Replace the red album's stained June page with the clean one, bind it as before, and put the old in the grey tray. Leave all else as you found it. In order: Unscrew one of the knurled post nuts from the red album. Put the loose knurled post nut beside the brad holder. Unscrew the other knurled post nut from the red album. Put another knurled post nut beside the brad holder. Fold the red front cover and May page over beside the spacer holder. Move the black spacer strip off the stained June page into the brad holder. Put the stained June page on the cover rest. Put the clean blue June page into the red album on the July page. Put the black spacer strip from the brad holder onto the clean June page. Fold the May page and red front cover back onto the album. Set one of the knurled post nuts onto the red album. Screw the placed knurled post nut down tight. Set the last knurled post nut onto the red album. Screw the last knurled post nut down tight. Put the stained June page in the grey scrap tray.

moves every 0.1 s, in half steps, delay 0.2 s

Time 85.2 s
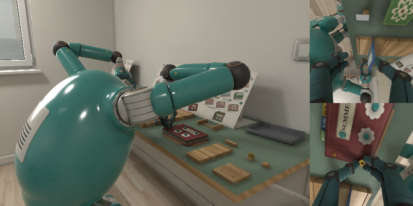C514 R516585491500600500445500417007t500487645i512512646m488511646e567523436 L463559554534577446585500553061t500540646i512461647m488461647e373503563

R502500497500392497500
R504500498500394497500e504514501
R504502498501394498500
R504502498501392498500
R504502498500392497500e503514502
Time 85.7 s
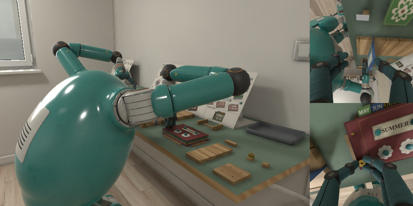C514 R516585491500600500541500409007t500486645i512511646m488510646e568528437 L463559554534577446585500553061t500540646i512461647m488461647e373503563

R504502501500394497500
R504502501501394498500
R504502498501392498500e503518500
R506502499501392498500
R504502501500394497500
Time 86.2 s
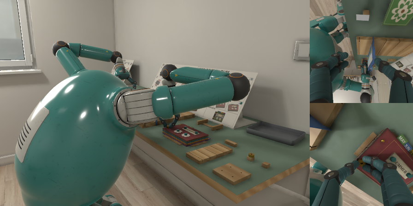C514 R515585491500600500599500487007t500486645i512511646m488509646e569533438 L463559554534577446585500553061t500540646i512461647m488461647e373503563

R504502501500394497500e501514506
R504502501501392498500
R504502501501394498500
R504502501501394498500e500516503
R503502502501392498500
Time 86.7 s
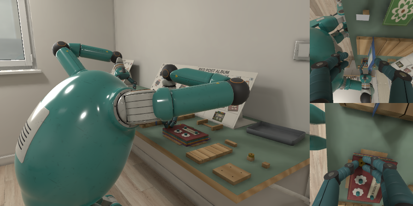C514 R516585491500600500563500578007t500486645i512511646m488509646e569538439 L463559554534577446585500553061t500540646i512461647m488461647e373503563

R502502501501392498500e499514504
R502502501501394498500
R502502501501402498500
R502502501501438498500
R502502501500478500500
